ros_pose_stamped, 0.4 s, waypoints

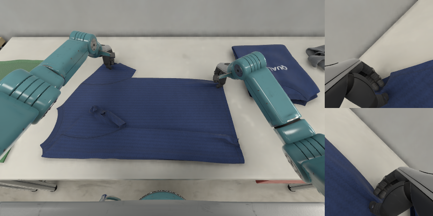R 606 -244 814, 0 0 -100, 100 -1 0, 17, tips 16 33 122, 21 63 124, 4 66 124. L 721 252 815, 1 0 -100, -100 0 -1, 17, tips 16 -34 123, 21 -64 124, 4 -66 124. Base. Head 0 57. Camera 144 0 1331, 54 0 -84, 0 -100 0
right_pose: {position: {x: 0.6062, y: -0.2438, z: 0.8145}, orientation: {x: 0.710, y: 0.704, z: 0.001, w: 0.000}}
right_gripper: {position: 0.0170}
right_thumb: {thumb_x: 0.0160, thumb_y: 0.0329, thumb_z: 0.1224}
right_index: {index_x: 0.0211, index_y: 0.0634, index_z: 0.1238}
right_middle: {middle_x: 0.0039, middle_y: 0.0663, middle_z: 0.1241}
left_pose: {position: {x: 0.7210, y: 0.2515, z: 0.8146}, orientation: {x: -0.706, y: 0.708, z: -0.002, w: 0.002}}
left_gripper: {position: 0.0166}
left_thumb: {thumb_x: 0.0159, thumb_y: -0.0335, thumb_z: 0.1226}
left_index: {index_x: 0.0212, index_y: -0.0639, index_z: 0.1239}
left_middle: {middle_x: 0.0041, middle_y: -0.0663, middle_z: 0.1239}
base: {forward: 0.0000, left: 0.0000, turn_left: 0.000}
head: {pan: 0.001, tilt: 1.000}

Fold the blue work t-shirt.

right_pose: {position: {x: 0.6015, y: -0.2446, z: 0.8123}, orientation: {x: 0.710, y: 0.704, z: 0.000, w: -0.001}}
right_gripper: {position: 0.0102}
right_thumb: {thumb_x: 0.0159, thumb_y: 0.0370, thumb_z: 0.1221}
right_index: {index_x: 0.0211, index_y: 0.0608, index_z: 0.1236}
right_middle: {middle_x: 0.0039, middle_y: 0.0643, middle_z: 0.1243}
left_pose: {position: {x: 0.7167, y: 0.2526, z: 0.8115}, orientation: {x: -0.706, y: 0.708, z: 0.000, w: 0.001}}
left_gripper: {position: 0.0093}
left_thumb: {thumb_x: 0.0159, thumb_y: -0.0375, thumb_z: 0.1224}
left_index: {index_x: 0.0212, index_y: -0.0605, index_z: 0.1240}
left_middle: {middle_x: 0.0041, middle_y: -0.0630, middle_z: 0.1240}
